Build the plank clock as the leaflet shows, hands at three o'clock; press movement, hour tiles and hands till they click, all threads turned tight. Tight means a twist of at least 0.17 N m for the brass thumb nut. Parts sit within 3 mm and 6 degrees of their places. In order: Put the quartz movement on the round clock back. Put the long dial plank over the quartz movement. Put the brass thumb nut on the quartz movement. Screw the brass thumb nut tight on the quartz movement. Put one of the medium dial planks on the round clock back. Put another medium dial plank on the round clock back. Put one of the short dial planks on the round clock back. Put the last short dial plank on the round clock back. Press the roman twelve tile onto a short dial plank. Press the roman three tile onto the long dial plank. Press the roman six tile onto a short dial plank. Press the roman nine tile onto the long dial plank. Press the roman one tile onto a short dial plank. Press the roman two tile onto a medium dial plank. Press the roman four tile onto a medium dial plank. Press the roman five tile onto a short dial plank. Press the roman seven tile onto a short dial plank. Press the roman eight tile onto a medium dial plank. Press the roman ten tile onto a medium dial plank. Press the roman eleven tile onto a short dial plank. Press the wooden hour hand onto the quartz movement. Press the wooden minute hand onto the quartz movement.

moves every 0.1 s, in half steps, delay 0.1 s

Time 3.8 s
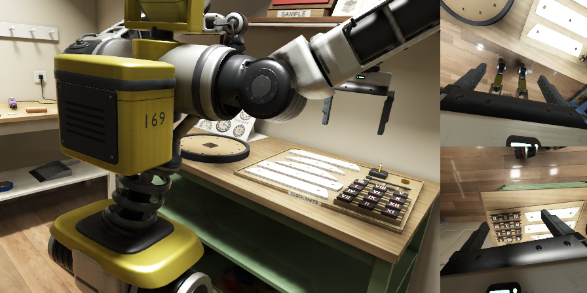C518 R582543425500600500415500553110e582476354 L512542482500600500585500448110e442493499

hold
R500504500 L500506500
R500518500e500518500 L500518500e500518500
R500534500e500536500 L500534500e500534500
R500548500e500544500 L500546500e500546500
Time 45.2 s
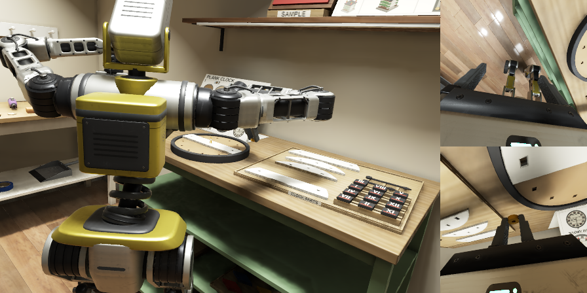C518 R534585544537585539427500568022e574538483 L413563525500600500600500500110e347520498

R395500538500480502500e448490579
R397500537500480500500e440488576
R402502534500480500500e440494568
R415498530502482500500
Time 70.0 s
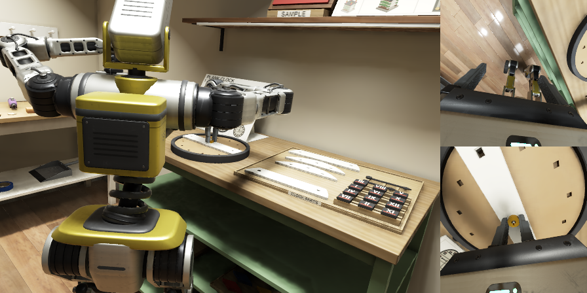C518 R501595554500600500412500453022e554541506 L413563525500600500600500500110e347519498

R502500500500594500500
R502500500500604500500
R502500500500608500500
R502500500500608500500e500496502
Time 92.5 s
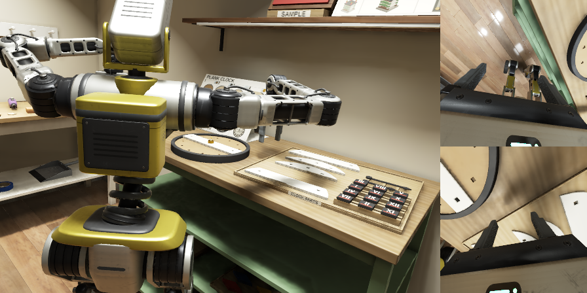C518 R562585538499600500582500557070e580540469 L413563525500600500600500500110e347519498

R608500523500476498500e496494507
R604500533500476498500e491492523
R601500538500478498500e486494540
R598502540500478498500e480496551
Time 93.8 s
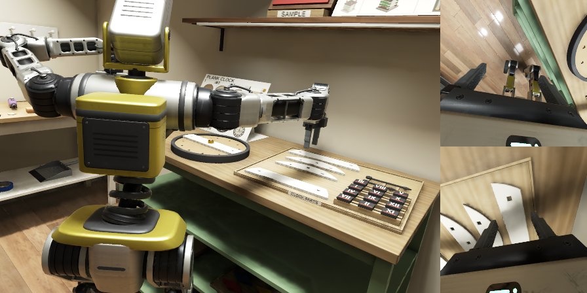C518 R601590550500600500563500578070e574540483 L413563525500600500600500500110e347519498

hold
R507500493
R517502485
R534504472
R544506462
R547512460
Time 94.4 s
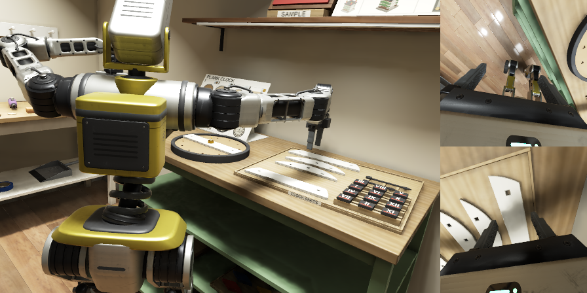C518 R606591546500600500563500578070e575540480 L413563525500600500600500500110e347519498

R539520469
R524530480
R512534490
R503530495
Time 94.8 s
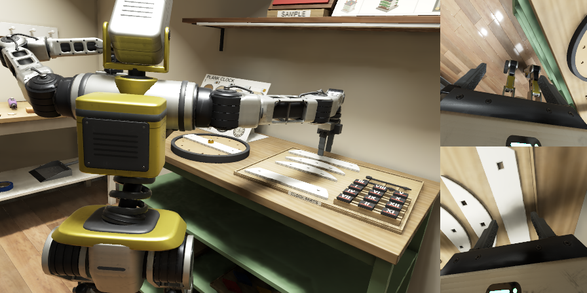C518 R613597540500600500563500578070e577542477 L413563525500600500600500500110e347519498

R500520498
R500510500
hold
hold
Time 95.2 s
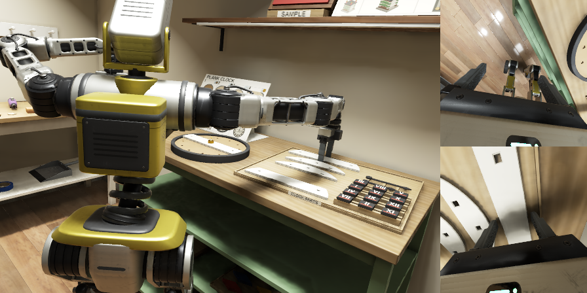C518 R613599540500600500563500578070e577543477 L413563525500600500600500500110e347519498

R500500500500500500460
R500500500500500500460
R500500500500500500460
R500500500500500500490
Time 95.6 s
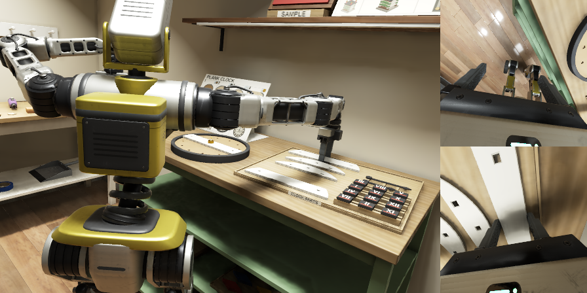C518 R613599540500600500563500578056e577543477 L413563525500600500600500500110e347519498

R500500500500500500490
R500500500500500500490
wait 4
R500488500
R498472502
R489446502
R473432501
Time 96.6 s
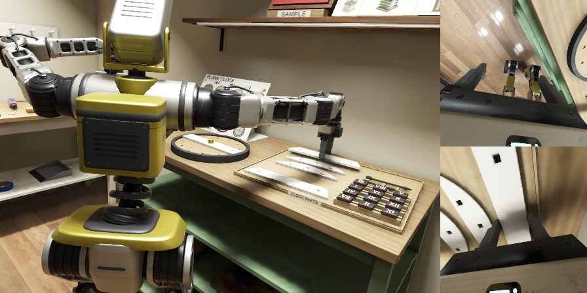C518 R612593540500600501563500578056e577541477 L413563525500600500600500500110e347519498

R443442501
R416464502498502500500
R402482503
R395494504500502502500
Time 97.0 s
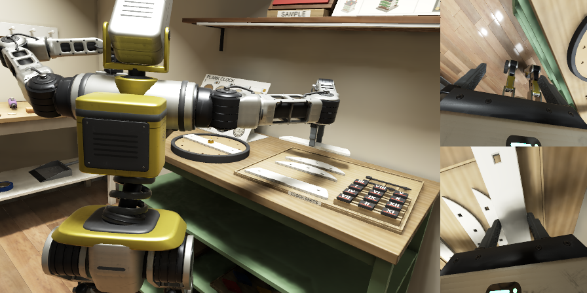C518 R596584540501600500563499577056e579539471 L413563525500600500600500500110e347519498

R393500505500502502500
R393502507500502502500
R392502511500502502500
R393502516500502502500e491494523
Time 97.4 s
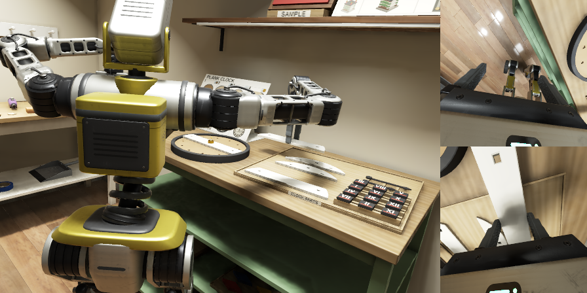C518 R573584542501600500564499576056e579540471 L413563525500600500600500500110e347519498

R396500520500502502500e488494532
R397500525500502502500e481494545
R399500527500504502500e478496549
R400498533
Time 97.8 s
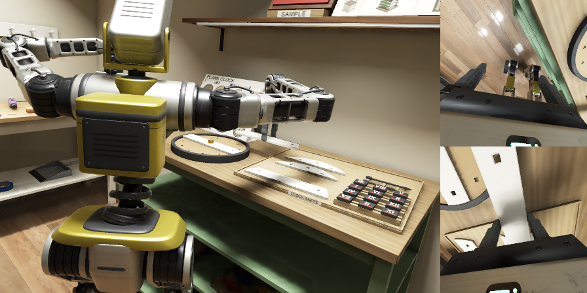C518 R551585547500600500566500575056e576539479 L413564525500600500600500500110e347520498

R401500537500502500500
R402502540
R404500544500502500500
R406500545
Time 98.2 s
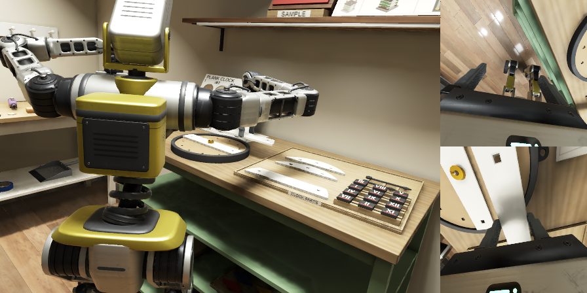C518 R530584555500600500567500574056e566538494 L413563525500600500600500500110e347519498

R410502545500502500500
R419506541502502500500
R437520530502502500500
R460532519
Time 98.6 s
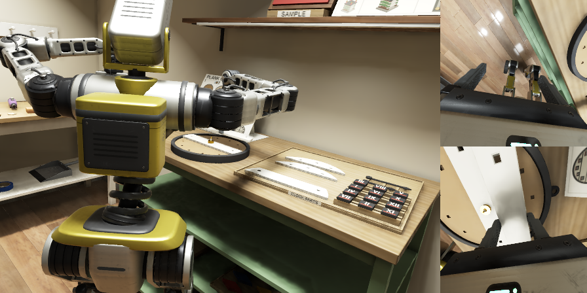C518 R513587564500600500568500573056e555539505 L413563525500600500600500500110e347519498

R482532511
R495524505
hold
R500502498
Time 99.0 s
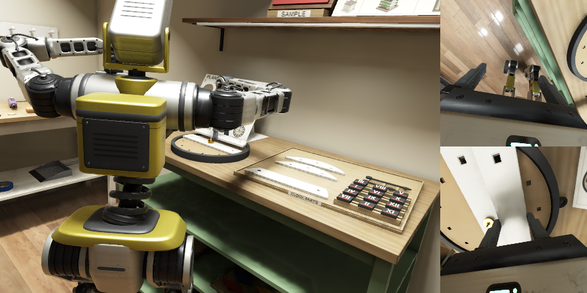C518 R510592565500600500568500573056e553541507 L413563525500600500600500500110e347519498

hold
R500500500
hold
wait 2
R498504502503502505500
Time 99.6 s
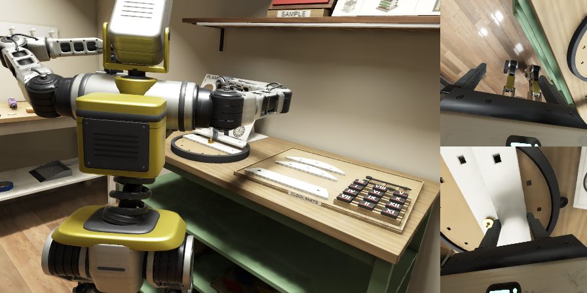C518 R510592565500600500568500573056e553541507 L413563525500600500600500500110e347519498

R497510504505502507500
R500514502
R500514500502500500500
R502510498
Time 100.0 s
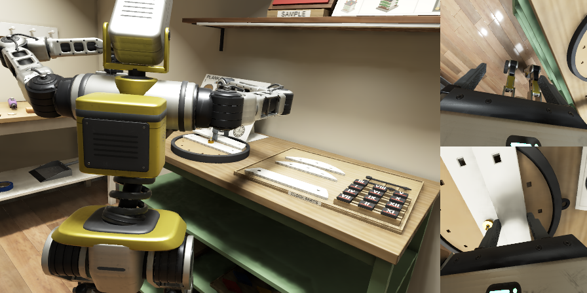C518 R510594565497600503569500572056e554542506 L413563525500600500600500500110e347519498

R505504497
R503502496496500497500
R500504498495500495500
R500504502495500495500
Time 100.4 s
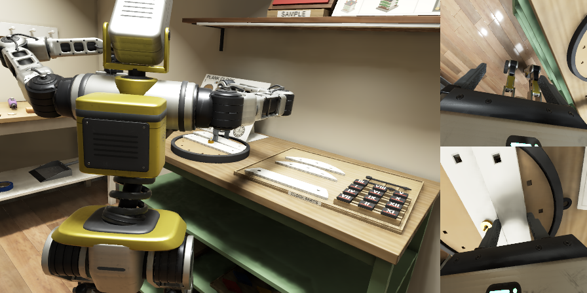C518 R511595565499600501569500572056e554543506 L413563525500600500600500500110e347519498

R500502502498500498510
R500500502500500500507
hold
hold
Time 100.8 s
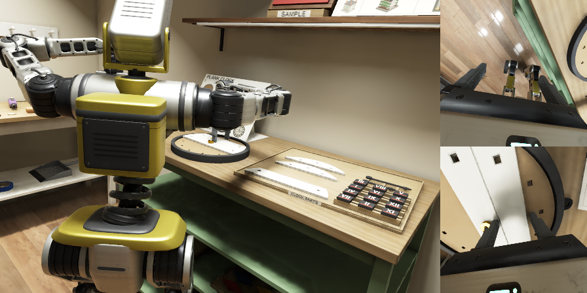C518 R511596565500600500569500572066e553542507 L413563525500600500600500500110e347519498

hold
hold
hold
hold
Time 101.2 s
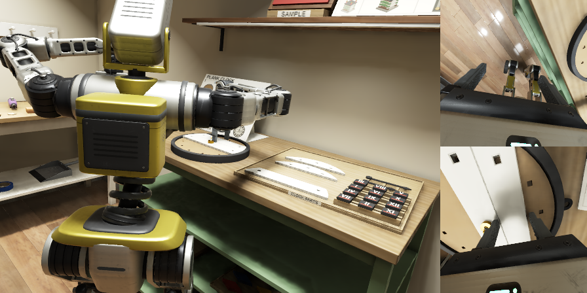C518 R510596565500600500569500572063e553542507 L413563525500600500600500500110e347519498

hold
R500486500
R500470498500502500507e500480498
R507456487500512500500
R515454474500522500500
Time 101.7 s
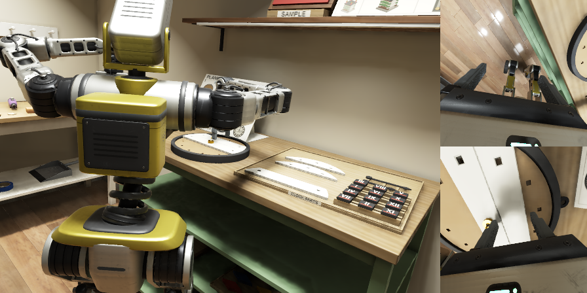C518 R511590564500600500572500570070e554539506 L413563525500600500600500500110e347519498

R523470466500530500500
R526490460500536500500
R529500457500538500500
R529500457500538500500
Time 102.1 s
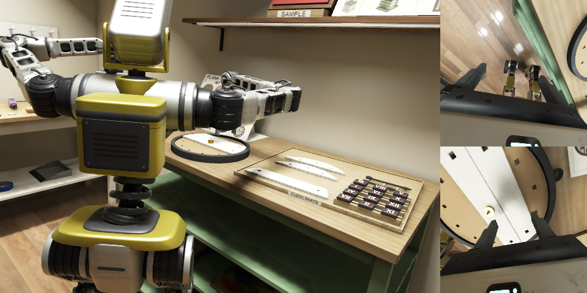C518 R516586556500600501587500550070e561538499 L413563525500600500600500500110e347519498

R527500456498538500500
R527500456498538500500
R529500457500538500500
R529500457500538500500
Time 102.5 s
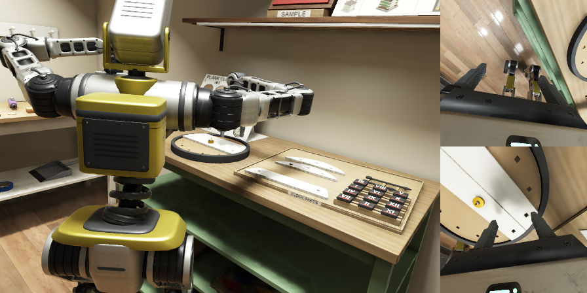C518 R523586545500600501598500520070e568539491 L413563525500600500600500500110e347519498

R529500459498538500500
R527500458498538500500
R527500456500538502500
R529500457500538502500
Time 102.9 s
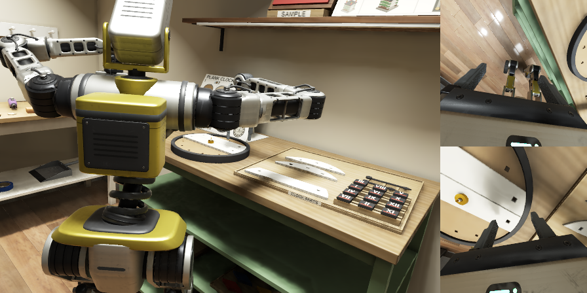C518 R528586537500600500600500494070e574539482 L413563525500600500600500500110e347519497

R529500457500538500500
R527500458498538500500
R527500458498536500500
R529500457500536500500
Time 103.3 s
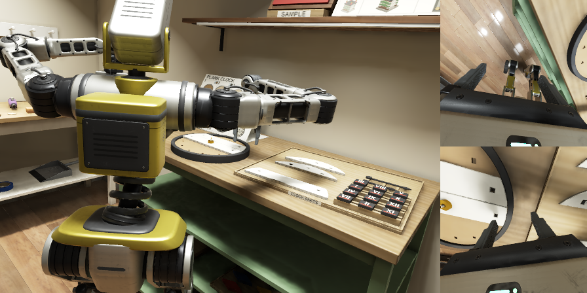C518 R534586528500600500594500467070e579540472 L413563525500600500600500500110e347519497

R529500457500538500500
R527500456500538500500
R527500456498538500500
R529500457498538500500
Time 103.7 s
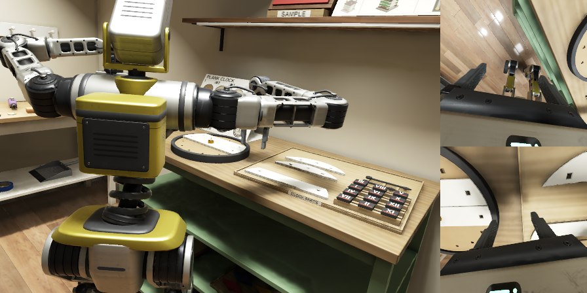C518 R541586518500600500579500439070e582540460 L413563525500600500600500500110e347519498

R529500457500538500500
R527500456500538500500
R527500456498538500500
R529500459498538500500
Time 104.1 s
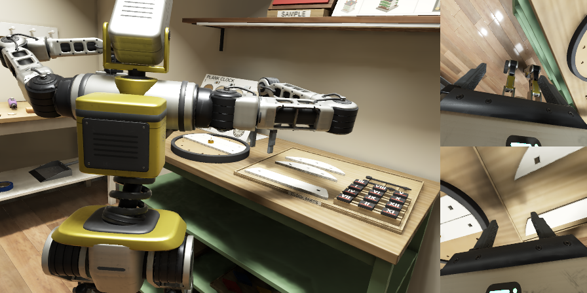C518 R547586509500600500561500421070e583541448 L413563525500600500600500500110e347519498

R529500459500538500500
R527500456500538500500
R527500456500538500500e493510444 Le500500500
R529500457500538500500e488514445
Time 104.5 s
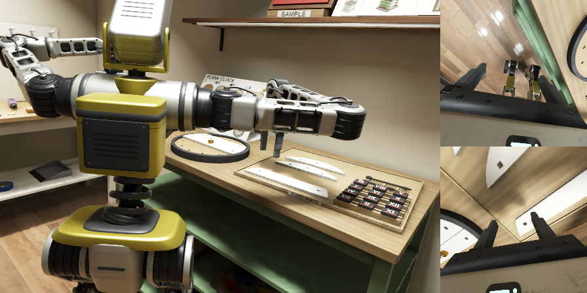C518 R553586500500600500536500407070e582542435 L413563525500600500600500500110e347519498

R529500459500538500500
R527500456498536500500
R527500456498536500500
R529500457500538500500
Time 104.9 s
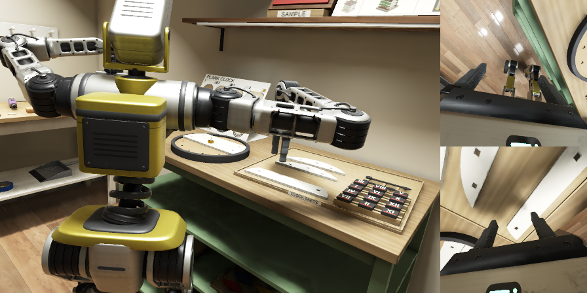C518 R559586491500600500509500400070e579543423 L413563525500600500600500500110e347519498

R529500457500538500500
R527500456500538500500
R527500458500538500500e475492452
R529500459498538500500e475486450
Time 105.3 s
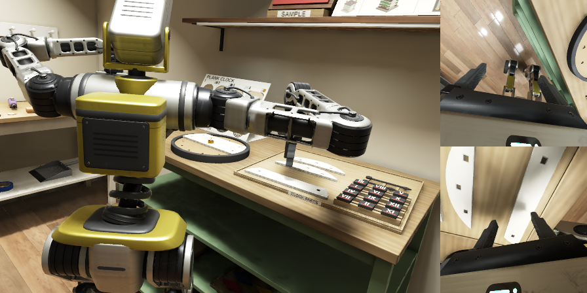C518 R565586481500600500476500403070e574543411 L413564525500600500600500500110e347519498

R529500457498538500500
R529500457500538500500
R527500458500538500500
R526502460500536500500
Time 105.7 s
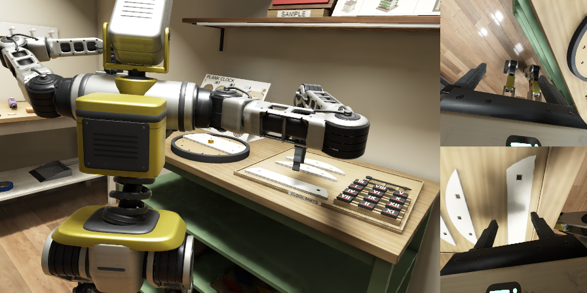C518 R571586472500600500450500413070e568542401 L413563525500600500600500500110e347519498

R523504466500530500500
R518510473500524500500e480506480
R509516484498514500500e490508490
R504518493
